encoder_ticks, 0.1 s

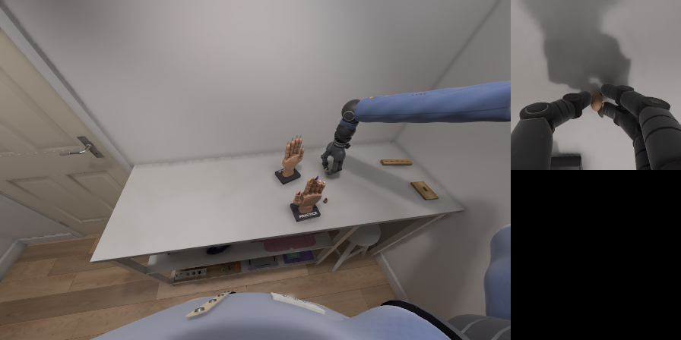R joints 100 45 -125 93 -62 5 -66, 799 -386 891, 0 0 -100, -92 -39 0, 12, tips 0 -17 176, 15 16 178, -15 18 178. Torso joints 795. Base. Camera 137 -5 1608, 66 3 -75, 4 -100 0
3185,2557,625,3101,1345,2108,1301,12,0,-17,176,15,16,178,-15,18,178,795,0,0,2048

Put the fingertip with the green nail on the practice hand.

3234,2568,626,3174,1303,2123,1324,10,0,-16,176,15,17,178,-15,17,178,793,0,0,2048
